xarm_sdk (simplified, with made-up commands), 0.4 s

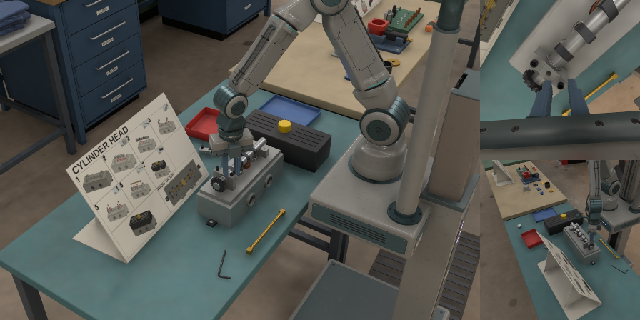R 387 286 159, 0 1 -100, -65 -76 0, 22. Camera -289 1296 1144, 43 -66 -61, -84 -54 0
arm.set_servo_cartesian([386.9, 285.7, 159.1, -179.8, 0.3, -40.6])
arm.set_gripper_position(167)

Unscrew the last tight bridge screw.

arm.set_servo_cartesian([386.1, 285.7, 160.1, -179.9, 0.2, -95.9])
